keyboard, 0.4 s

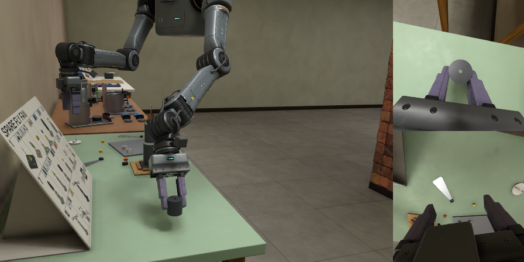R -465 232 1281, 0 100 0, -61 0 79, 94. L -45 371 786, 18 82 -55, -95 0 -31, 36. Base. Camera 438, 1 23 97, 100 -3 0

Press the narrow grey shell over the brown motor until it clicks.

R> r40 L> r41 x36
